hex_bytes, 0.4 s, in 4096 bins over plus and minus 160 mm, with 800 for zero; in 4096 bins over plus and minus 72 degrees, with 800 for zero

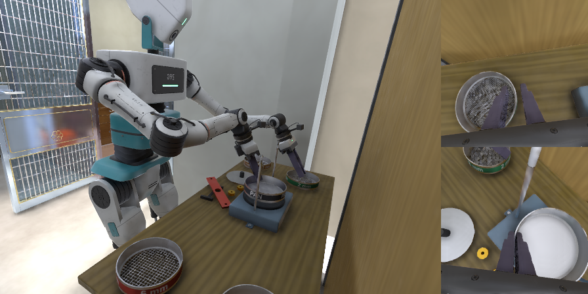R 178 367 812, 43 90 9, 19 0 -98, 4. L 395 383 923, 49 83 -27, -49 0 -87, 26. Base. Camera 1224, 2 30 95, 100 -7 0

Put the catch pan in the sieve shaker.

7E18008447FD8067FFFFF7C17FA85D800800800CC3800800800
